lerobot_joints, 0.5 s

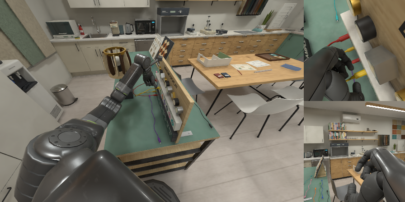R joints 23 46 37 117 98 -75 22, 385 -332 452, 38 79 -49, 79 1 62, 15, tips 17 25 107, 17 68 108, 6 43 75, -10 40 66, -22 39 60. L joints 48 37 -13 82 42 -102 61, 554 358 179, -4 -52 -86, -66 -63 41, 15, tips 17 -26 107, 18 -69 108, 6 -43 74, -10 -40 66, -22 -39 59. Torso joints 372. Base. Head 35 44. Camera 61 47 609, 59 41 -69, 57 -82 0
{"right_j1.pos": 23.4, "right_j2.pos": 46.2, "right_j3.pos": 36.7, "right_j4.pos": 117.3, "right_j5.pos": 98.0, "right_j6.pos": -75.2, "right_j7.pos": 21.8, "right_grip.pos": 16, "right_thumb_x.pos": 17.2, "right_thumb_y.pos": 25.5, "right_thumb_z.pos": 106.5, "right_index_x.pos": 17.2, "right_index_y.pos": 68.5, "right_index_z.pos": 107.6, "right_middle_x.pos": 6.4, "right_middle_y.pos": 43.4, "right_middle_z.pos": 74.7, "right_ring_x.pos": -9.8, "right_ring_y.pos": 40.2, "right_ring_z.pos": 66.2, "right_little_x.pos": -21.7, "right_little_y.pos": 39.1, "right_little_z.pos": 59.8, "left_j1.pos": 47.9, "left_j2.pos": 37.4, "left_j3.pos": -13.1, "left_j4.pos": 82.1, "left_j5.pos": 42.1, "left_j6.pos": -101.6, "left_j7.pos": 60.6, "left_grip.pos": 16, "left_thumb_x.pos": 17.3, "left_thumb_y.pos": -25.6, "left_thumb_z.pos": 106.5, "left_index_x.pos": 17.7, "left_index_y.pos": -68.6, "left_index_z.pos": 107.5, "left_middle_x.pos": 6.3, "left_middle_y.pos": -43.3, "left_middle_z.pos": 74.1, "left_ring_x.pos": -9.8, "left_ring_y.pos": -40.2, "left_ring_z.pos": 65.7, "left_little_x.pos": -21.7, "left_little_y.pos": -39.2, "left_little_z.pos": 59.1, "t1.pos": 372.3, "forward.pos": 0.0, "left.pos": 0.0, "turn_left.pos": 0.0, "pan.pos": 34.8, "tilt.pos": 43.6}

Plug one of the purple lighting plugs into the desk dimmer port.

{"right_j1.pos": 23.3, "right_j2.pos": 46.2, "right_j3.pos": 36.7, "right_j4.pos": 117.3, "right_j5.pos": 98.0, "right_j6.pos": -75.2, "right_j7.pos": 21.7, "right_grip.pos": 16, "right_thumb_x.pos": 17.3, "right_thumb_y.pos": 25.4, "right_thumb_z.pos": 106.5, "right_index_x.pos": 17.2, "right_index_y.pos": 68.6, "right_index_z.pos": 107.7, "right_middle_x.pos": 6.2, "right_middle_y.pos": 43.6, "right_middle_z.pos": 75.2, "right_ring_x.pos": -9.9, "right_ring_y.pos": 40.3, "right_ring_z.pos": 66.7, "right_little_x.pos": -21.3, "right_little_y.pos": 39.0, "right_little_z.pos": 59.0, "left_j1.pos": 41.1, "left_j2.pos": 49.6, "left_j3.pos": -11.5, "left_j4.pos": 103.2, "left_j5.pos": 61.0, "left_j6.pos": -101.2, "left_j7.pos": 56.3, "left_grip.pos": 16, "left_thumb_x.pos": 17.3, "left_thumb_y.pos": -25.9, "left_thumb_z.pos": 105.8, "left_index_x.pos": 17.7, "left_index_y.pos": -68.5, "left_index_z.pos": 107.6, "left_middle_x.pos": 6.3, "left_middle_y.pos": -43.2, "left_middle_z.pos": 73.5, "left_ring_x.pos": -10.0, "left_ring_y.pos": -39.8, "left_ring_z.pos": 66.1, "left_little_x.pos": -20.8, "left_little_y.pos": -38.7, "left_little_z.pos": 59.3, "t1.pos": 372.5, "forward.pos": 0.1, "left.pos": -0.1, "turn_left.pos": 0.0, "pan.pos": 34.8, "tilt.pos": 43.5}
